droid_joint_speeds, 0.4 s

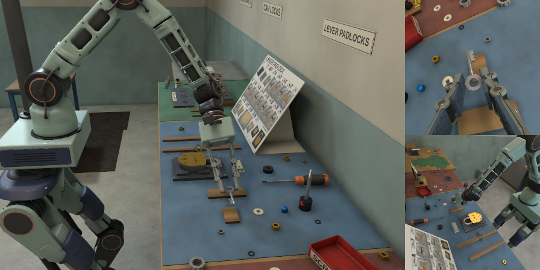R joints 3 39 -5 108 -71 43 -35, 533 -258 68, 12 -71 -69, -99 -1 -17, 27. Torso joints 363. Base. Camera 362 -1042 590, 11 90 -43, 99 -12 1

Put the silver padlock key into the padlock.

[0.10, -0.39, 0.13, 0.08, 0.32, 0.07, -0.46, 0.84, 0.000, 0.000, 0.000, 0.000]
